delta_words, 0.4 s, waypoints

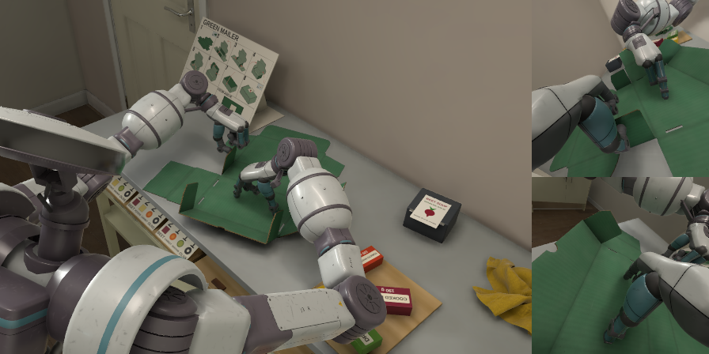R -10 1042 1155, -1 100 0, -82 -1 57, 84, tips 20 -14 152, 20 127 153, 9 54 91. L -67 997 1337, 20 97 -16, -91 25 34, 2, tips 24 -29 133, 30 -52 80, 7 -50 80. Base. Camera 1059, 1 63 77, 100 -2 0

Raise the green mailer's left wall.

R right 2 down 28 tipnear 1 close 4t501504501i501499501m500500500 L left 35 down 5 near 3 ccw 1 tipleft 1t500501500i500500500m500500500 B500500500
